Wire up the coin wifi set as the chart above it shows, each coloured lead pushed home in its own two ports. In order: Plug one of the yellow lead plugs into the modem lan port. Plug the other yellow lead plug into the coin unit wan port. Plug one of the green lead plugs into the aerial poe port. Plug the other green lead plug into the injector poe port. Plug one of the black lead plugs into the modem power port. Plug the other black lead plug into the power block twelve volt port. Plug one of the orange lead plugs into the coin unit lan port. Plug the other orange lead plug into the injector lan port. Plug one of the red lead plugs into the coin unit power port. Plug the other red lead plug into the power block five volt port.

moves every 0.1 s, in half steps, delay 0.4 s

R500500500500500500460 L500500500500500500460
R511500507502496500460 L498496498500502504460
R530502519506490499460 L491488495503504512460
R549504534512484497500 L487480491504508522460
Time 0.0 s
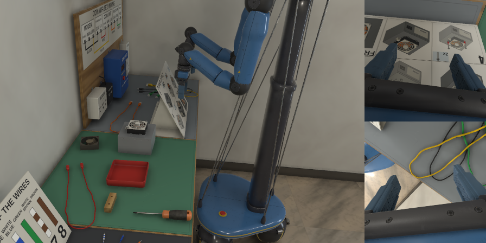C527 R513665731496600500427497568094e584631698 L507665633500600500483500401094e570631590

R566504544516480497500 L481474488505510530460
R577502551516478497460 L479468488507510533471
R581498553514476495470 L479466488509510533500
R579490553511476493500 L479468486509512533500
R579486553511476491500 L477468488509512533500
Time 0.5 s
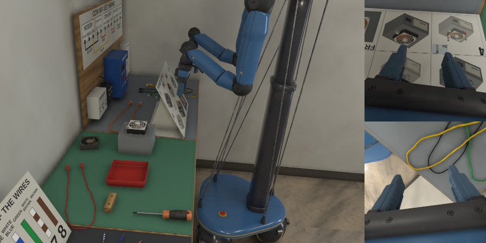C527 R523666738497600507419493559064e591631695 L504661631485599503478500402048e575631587

R577482551509478489500 L477466488509512533500
R573478548507480489500 L477466488511512533500
R560478539505482489500 L479466490511510533500
R545482528505486491500 L481466492511510531500
R528488518503492494500 L483472491511510527500
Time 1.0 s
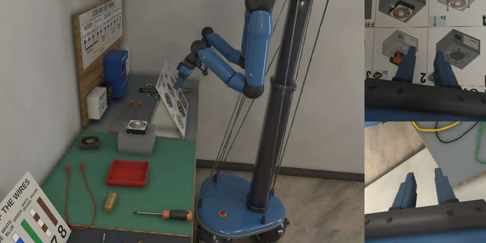C527 R546663752500599516408494538034e598631688 L498652628456589515467500405034e586631580

R511496507 L487480493508506519500
L493488495505504512500
R498500502 L498494498
hold
hold
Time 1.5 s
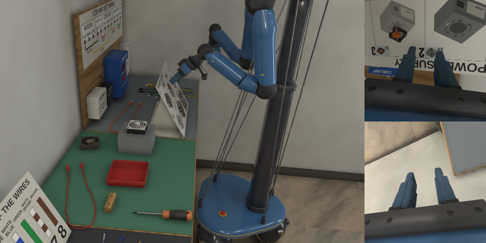C527 R556659759504598520404498528034e598631687 L493644625437573528459500409034e597628576

hold
R500494500 L500494500
R500480498e500482500 L500482500e500482500
R500466500e502464498 L500468500e502464500
R500464500e502458498 L500464500e502456498
R502472500e502468498 L500470500e502466500
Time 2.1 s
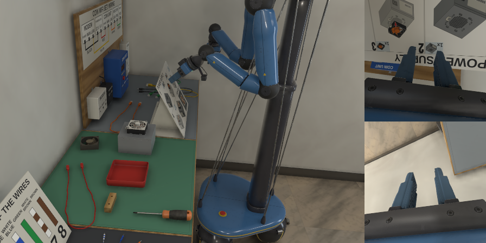C527 R556659759504598520404499528034e597631688 L493643625436571529458500409034e598628576

R502484500e500484500 L500484500e502482500
R500494500
hold
hold
hold
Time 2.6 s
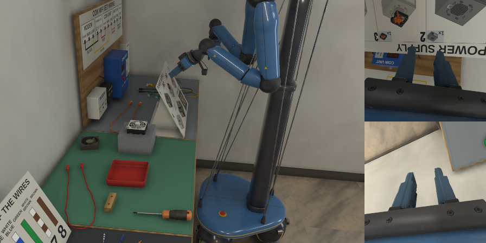C527 R556651759504598520404499528034e598623688 L492635625436571529458500409034e598619576

hold
B500499504
B499496511
R500500500 B499492521
B499488530
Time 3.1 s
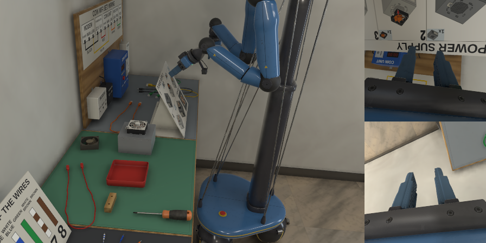C527 R556651759504598520404499528034e597623688 L492635625436571529458500409034e598620576

B499484539
B498481547
B498479555
B498477562
B498474567
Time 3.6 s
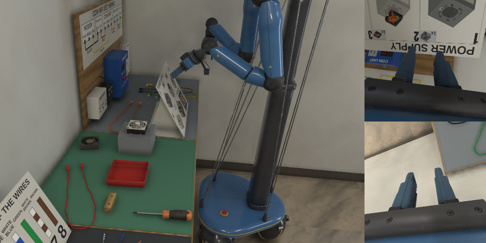C527 R546651759503598520402499519034e594623692 L495635619434571523467500406034e605620581

B498472571
B498471575
B498470578
B498469579
B498469579
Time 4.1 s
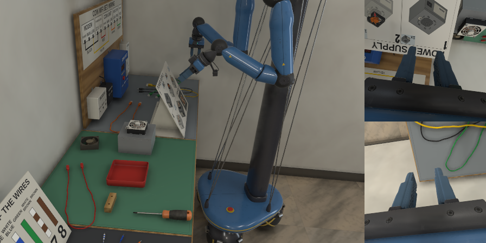C527 R521651754498598520400499495034e583623701 L505635607430571507490500400034e621620596

B498470579
B499471576
B499472572
B498474568
B498476563
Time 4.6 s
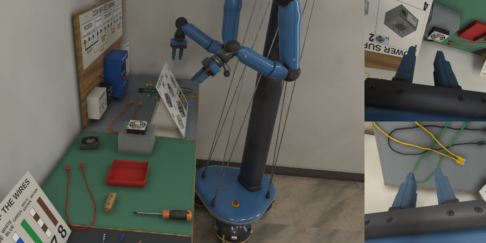C527 R492651741492598518406499465034e568623708 L521635596431571485521500402034e635620620

B498478556
B498481548
B498485541
L501500499 B499488532
B499491523
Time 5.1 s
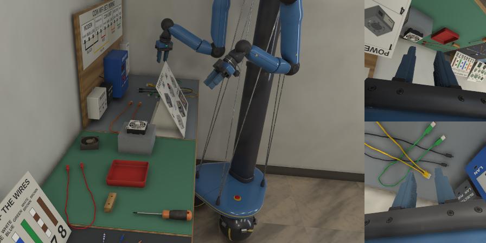C527 R471651723487598516418499443034e553623711 L536635590437571468545500411034e641620642

B499495513
hold
hold
hold
E488500
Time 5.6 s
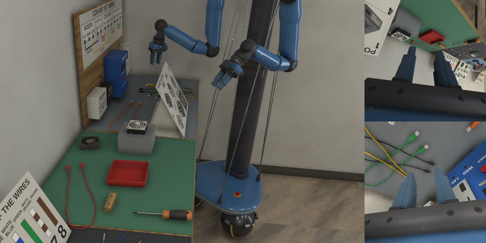C527 R464651714486598514425499434034e547623711 L543635588441571462554500416034e642620652

E461499
E430497
E409496
E409496
E430498
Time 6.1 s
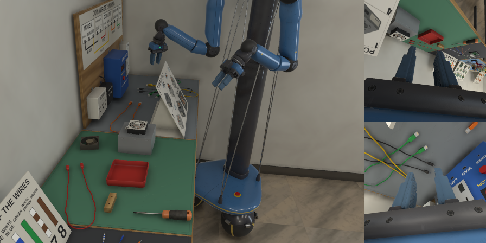C527 R464651714486598514425499434034e547623711 L544635588441571462554500416034e642620652

hold
hold
hold
hold
hold
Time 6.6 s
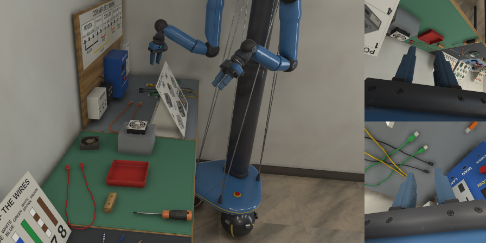C527 R464651714486598514425499434034e547623711 L544635588441571462554500416034e642620652

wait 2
R496512518500496500500
R491526540498490499500
R486538560499484497500
R483548576501480498500
R484554583500478500500
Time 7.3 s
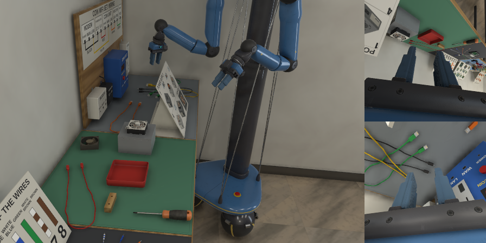C527 R464651714486598514425499433034e547623710 L544635588441571462554500416034e642620652

R486558584501478503500
R489560581503478503500
R495562579505478504500
R501564580508476510500
R507568576510476516500
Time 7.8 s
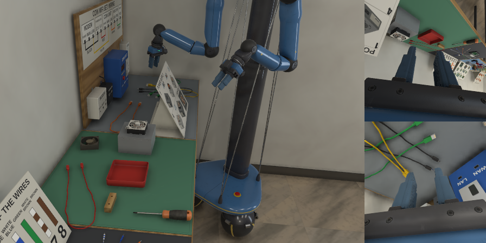C527 R460664733485598510438499422034e545623709 L543635588441571462554500416034e642620652

R514572566511480518500
R515572553511484518500
R512562532508490512500
R504548515506494505500
R500526504504498502500
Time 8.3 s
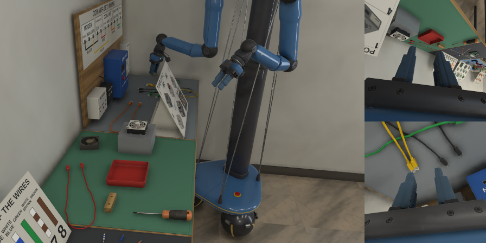C527 R460682755473596511456499410034e545623707 L543635588441571462554500416034e642620652

hold
hold
R500500500
R500504500500500500484
R498518495
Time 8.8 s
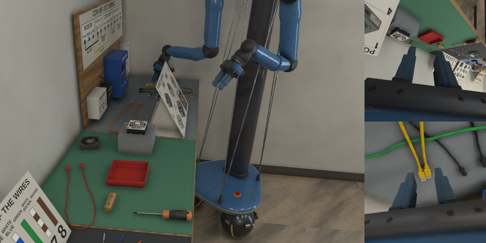C527 R462695761465593514463500407034e545623706 L543635588441571462554500416034e642620652

R496534489
R497538492
R498532495499502502500
R499526497
R501520498500500500500
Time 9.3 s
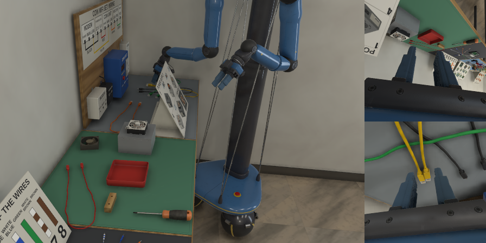C527 R462699760466593514463500407019e545623707 L544635588441571462554500416034e642620652

R500510500
R500504500
hold
hold
R500504500500500500482
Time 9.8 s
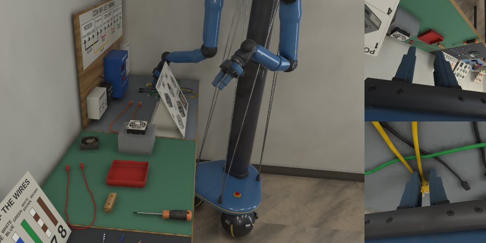C527 R461705759465593514462500407018e543623708 L544635588441571462554500416034e642619652

hold
hold
R500504500498500499500
hold
hold
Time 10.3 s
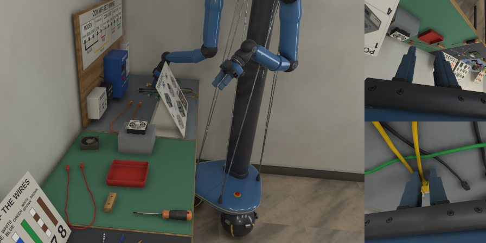C527 R461705759465593515462501407018e543623708 L544635588441571462554500416034e642620652

R497498497500498500500
R490496489500494500500
R484496486500492500500
R484502486500492500500
R490504489500492500500
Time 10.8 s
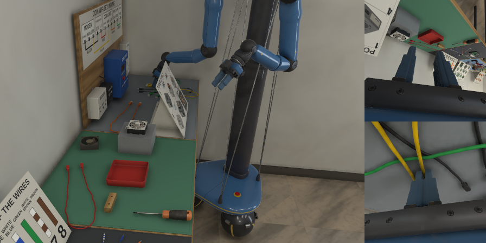C527 R461706759465593514463500407004e543623708 L543635588441571462554500416034e642620652

R495502496
hold
hold
hold
R500500500500500500524
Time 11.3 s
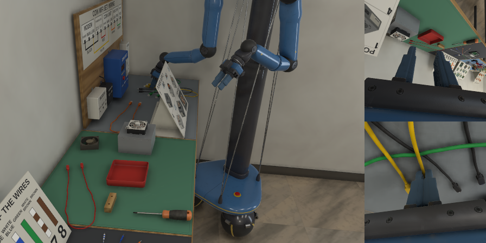C527 R458706756465593512469500405004e542623709 L543635588441571462554500416034e642620652

hold
hold
hold
hold
hold
R495498502
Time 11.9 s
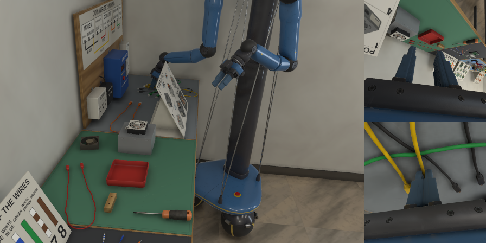C527 R458706756465593512469500405015e542623709 L544635588441571462554500416034e642620652

R481496507497500497500
R471498511496500494500
R471504511499500493500
R479504508
R490500502499500497500
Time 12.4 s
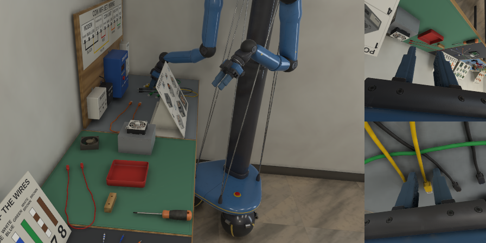C527 R456706756465593511469500405028e540623710 L544635588441571462554500416034e642620652

R500500500
hold
hold
R500500500500500500472
hold
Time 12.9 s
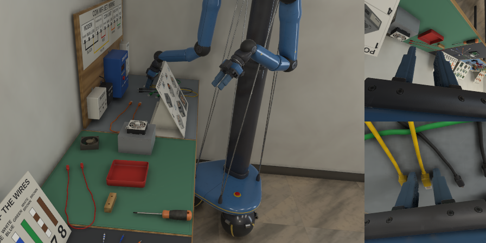C527 R451706758469595510469500405028e534623714 L543635588441571462554500416034e642620652

hold
hold
hold
hold
R500486500
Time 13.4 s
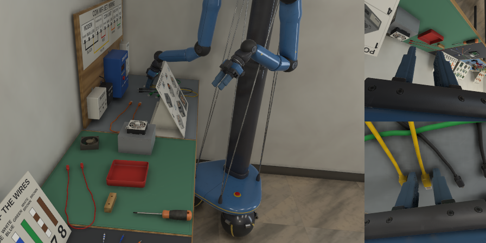C527 R452706758469595510469500405018e534623714 L543635588441571462554500416034e642620652

R499462497
R496446480500498500500
R488438455500496500500
R480438434499496502500
R477444419497494501500
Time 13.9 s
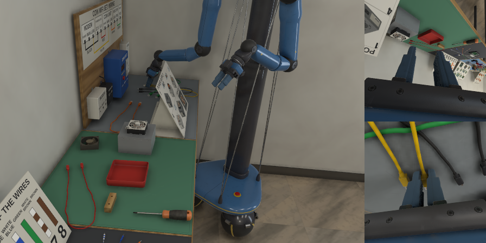C527 R451702758469595510469500405013e535623713 L543635588441571462554500416034e642620652

R476450412497494501500
R475456410497494501500
R474458409499492502500
R474458409499492502500
R474460407497494501500
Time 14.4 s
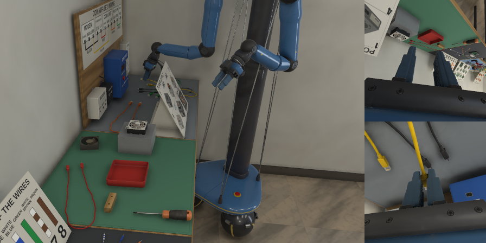C527 R446686740468594509473500404013e541623710 L544635588441571462554500416034e642620652

R473464404497494501500
R472468403499494502500
R472472403499494502500
R472476403499492502500
R471482401499492502500
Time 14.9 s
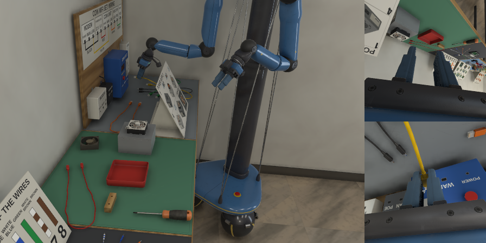C527 R439675714466594507479499402013e539623710 L544635588441571462554500416034e642620652

R471488401499494502500
R470492403499494502500
R468498402499494502500
R468502402499494502500
R467506404501494503500
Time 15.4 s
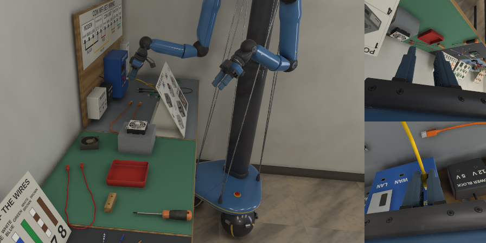C527 R431669687464593505485499401013e528622707 L544635588441571462554500416034e642620652

R467512404501494503500
R469512409499494502500
R473512420498494504500
R477510439
R485506460499498502500
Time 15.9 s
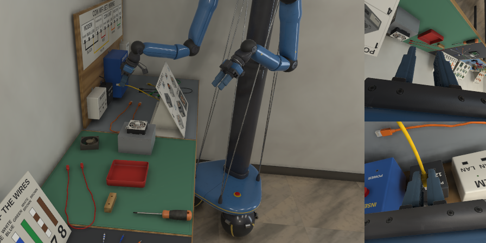C527 R421671660462592504490500401013e514618696 L544635588441571462554500416034e642620652

R492504479500498500500
R497502492
hold
hold
R502516496
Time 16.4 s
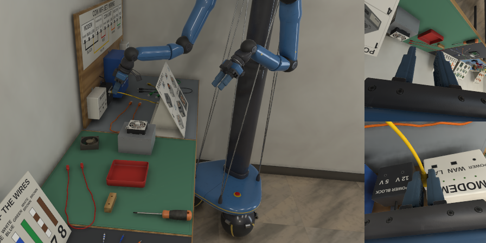C527 R416674645461592503493500400013e506613687 L543635588441571462554500416034e642620652

R500536491
R498542490
R498542490
R498542490
R498538490
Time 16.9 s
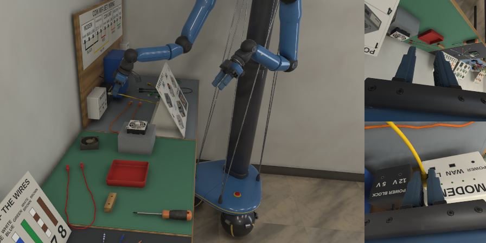C527 R416678644461592503493500400013e505612686 L544635588441571462554500416034e642620652

R492528494
R486518498
R483506499
R485500500
R490498502
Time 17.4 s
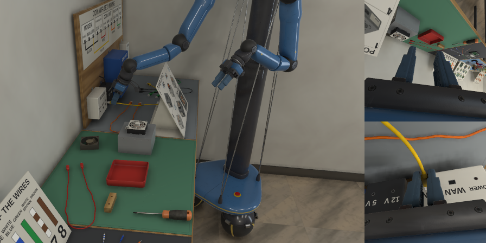C527 R414688642461592503493500400013e500609683 L544635588441571462554500416034e642620652

hold
hold
hold
R488498501501500503500
R479500502500500504500
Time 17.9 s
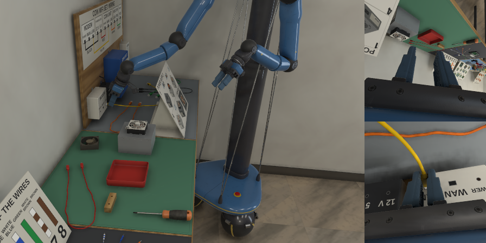C527 R412689641461592502494500400013e497607681 L544635588441571462554500416034e642620652

R475500502500500504500
R475500502499500506500
R475502502501500512500
R481502502502500514500
R482500501498500504500
R482496501497500492500
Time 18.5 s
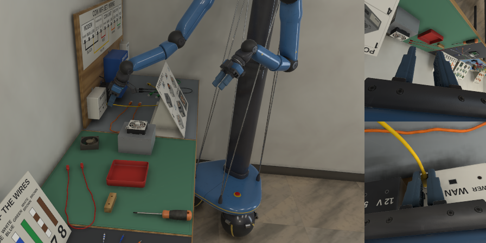C527 R410690642460591503494500400013e494605680 L544635588441571462554500416034e642620652

R482496501498500490500
R482496501501500494500
R482498501501500503500
R482500501499500511500
R482500501499500511500
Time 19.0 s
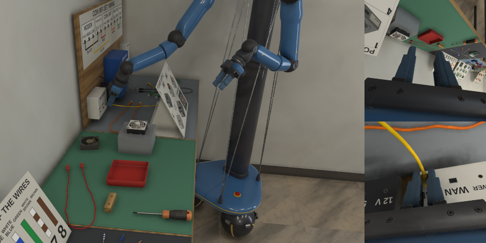C527 R409689642461592502494500400013e493604680 L544635588441571462554500416034e642620652

hold
hold
R493498501499500502500
R502498501500500500500
R504498500
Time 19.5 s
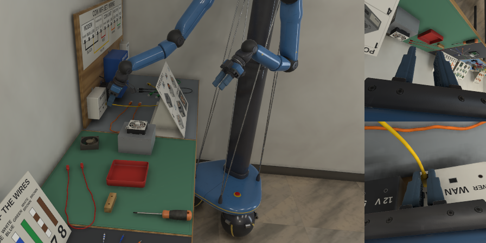C527 R409689642460592503494500400013e494604680 L544635588441571462554500416034e642620652

hold
R504498502
hold
R504498502500500500521
hold
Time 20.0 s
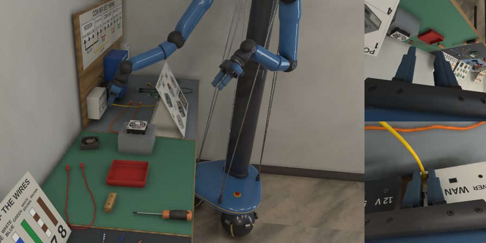C527 R409689642460592503494500400013e495606681 L543635588441571462554500416034e641620652

hold
hold
hold
hold
R501496498
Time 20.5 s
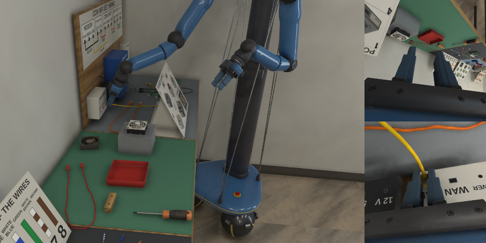C527 R409689642460592502494500400013e495606681 L543635588441571462554500416034e642620652

R504478500
R512456503501502498500
R522436510501506498500
R528422520503508499500
R535418529504510500500
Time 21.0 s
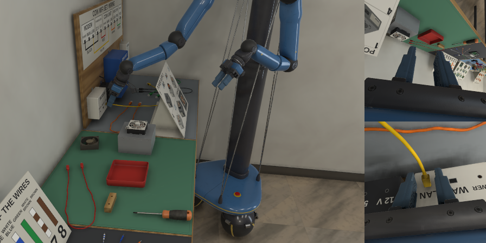C527 R410688642460592502494500400034e497607682 L544635588441571462554500416034e642620652

R539420535504510502500
R540426542503510503500
R543432550501510507500
R545436556501508512500
R549440557502508514500
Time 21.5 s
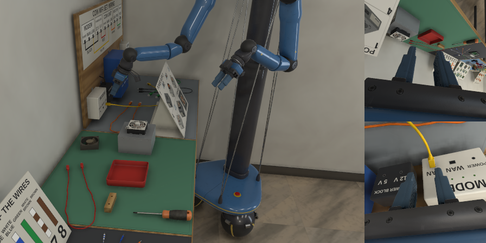C527 R418669646461592506488502401034e508614688 L544635588441571462554500416034e642620652

R547446557502508514500
R542452552501506512500
R530464540502504510500
R521476527501504507500
R509488513
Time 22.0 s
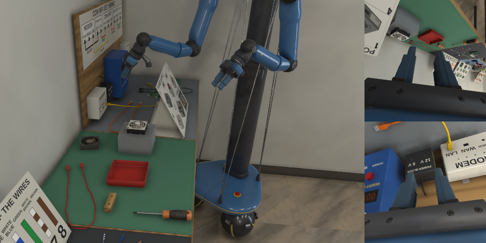C527 R430651660453587510480501402034e523621699 L543635588441571462554500416034e642620652

hold
hold
hold
hold
B499498493
